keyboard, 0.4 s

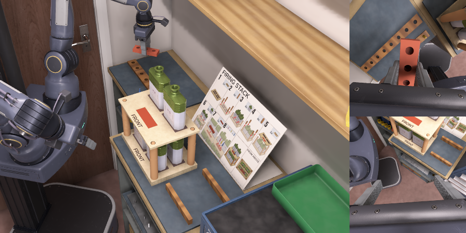R -275 860 848, 21 84 50, 93 0 -38, 110. L -110 1010 1538, 1 100 0, -32 0 -95, 34. Base. Camera 1300, 1 67 74, 100 -1 0

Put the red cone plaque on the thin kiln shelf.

L> d3 r54 s77 e10 x4
